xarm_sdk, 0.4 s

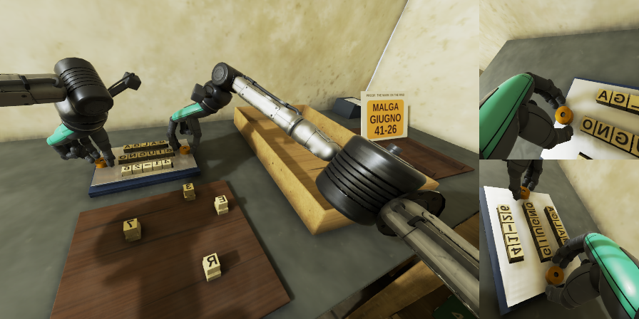R 722 11 42, -11 9 -99, 54 84 1, 36, tips 15 21 124, 24 72 126, 6 72 125, -10 41 65, -22 39 60. L 679 202 45, 12 -7 -99, -53 -85 -1, 36, tips 15 -21 125, 23 -72 125, 7 -72 125, -10 -41 65, -21 -40 58. Base. Head -13 14. Camera 260 -21 328, 79 -22 -58, -21 -97 9
right.set_servo_cartesian([721.8, 11.3, 41.9, 179.4, -8.1, 147.7])
right.set_gripper_position(316)
right.move_thumb(15.2, 21.4, 124.3)
right.move_index(23.7, 72.2, 125.9)
right.move_middle(6.3, 71.8, 124.9)
right.move_ring(-10.2, 40.6, 65.3)
right.move_little(-21.5, 39.1, 59.5)
left.set_servo_cartesian([678.7, 202.5, 45.3, -179.6, -8.0, -32.0])
left.set_gripper_position(318)
left.move_thumb(15.0, -21.0, 124.6)
left.move_index(23.4, -72.2, 125.2)
left.move_middle(6.5, -71.6, 125.4)
left.move_ring(-9.6, -40.6, 65.3)
left.move_little(-21.5, -39.6, 58.4)
base.move(0.0, 0.0, 0.0)
head.move(-13.2, 14.0)

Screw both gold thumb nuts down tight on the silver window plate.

right.set_servo_cartesian([722.3, 10.8, 41.2, 179.4, -8.1, 147.6])
right.set_gripper_position(223)
right.move_thumb(15.2, 26.4, 124.3)
right.move_index(23.7, 65.2, 124.9)
right.move_middle(6.4, 67.8, 124.9)
right.move_ring(-10.2, 40.7, 65.3)
right.move_little(-21.3, 39.2, 59.3)
left.set_servo_cartesian([679.0, 202.3, 44.6, -179.7, -7.8, -32.1])
left.set_gripper_position(224)
left.move_thumb(15.0, -27.0, 124.6)
left.move_index(23.4, -68.2, 125.2)
left.move_middle(6.5, -66.7, 125.4)
left.move_ring(-9.6, -40.6, 66.0)
left.move_little(-21.0, -39.1, 59.5)
